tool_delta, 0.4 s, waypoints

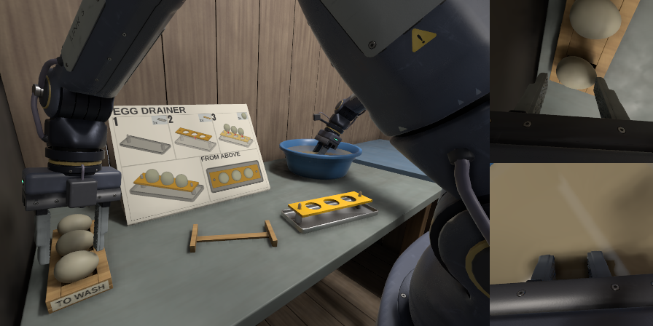R 277 250 899, -50 87 -5, -11 0 99, 31. L -258 227 305, -11 98 -16, 68 20 71, 57. Base. Camera 300, 0 28 96, 100 -1 0

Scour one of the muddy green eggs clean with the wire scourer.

R500500500500500500499 L501500502497500463500 B500500500
